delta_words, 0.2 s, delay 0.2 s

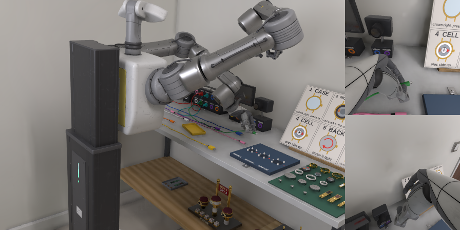R 435 260 1647, 6 81 58, 99 0 -10, 22, tips 15 24 122, 17 77 124, 7 47 80, -11 44 71. L 410 611 1620, 40 80 -44, -57 -15 -80, 0, tips 18 -40 122, 19 -61 123, 7 -48 70, -11 -45 62. Base. Camera 655, 2 32 95, 100 -6 0

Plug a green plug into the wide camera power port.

R left 1 tipaway 0 open 1t500499500m499500499r500500500 L left 46 up 39 away 67 tipaway 1 ccw 6t503471485i506526482m500499498r500499499 B500500500
